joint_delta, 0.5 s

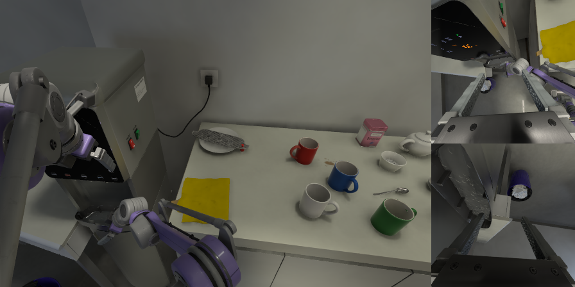R joints -48 58 123 26 56 -55, 421 466 71, 3 66 -75, -100 -2 -6, 80. L joints 22 -20 65 -1 55 155, 369 328 506, 45 22 -86, -1 -97 -25, 80. Torso joints 321. Camera 42 8 854, 77 7 -64, 9 -100 0

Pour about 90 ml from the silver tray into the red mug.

R499570495497496503458 L499500500499500501500
